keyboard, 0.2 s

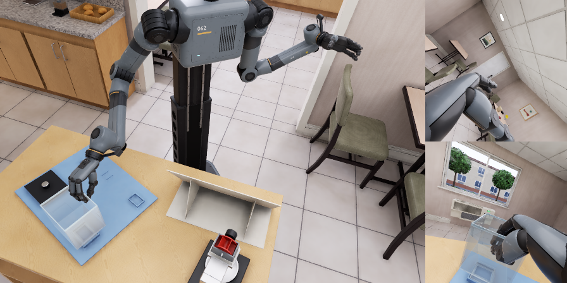R -382 907 554, 7 86 -50, -59 -37 -72, 0, tips 17 44 121, 24 58 124, 6 56 123, -13 54 121. L 583 563 1092, -16 -13 -98, -99 -1 16, 96, tips 17 13 122, 29 -106 123, 6 -107 125, -18 -107 121. Base. Camera 1105, 5 73 68, 100 -7 0

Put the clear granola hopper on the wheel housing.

R> d1 r21 s1
